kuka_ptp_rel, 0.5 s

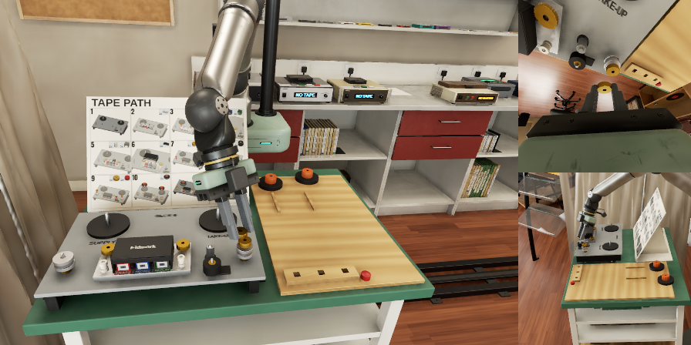R joints -2 47 -18 79 48 44 107, 732 -42 134, 38 25 -89, -54 84 0, 24. Torso joints 578. Base. Camera 1234 -108 509, -88 17 -45, 16 99 5

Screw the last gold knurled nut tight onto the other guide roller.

PTP_REL {A1 8.80, A2 2.81, A3 -2.90, A4 -4.64, A5 2.09, A6 4.50, A7 -3.82}
GRIP(13.7)
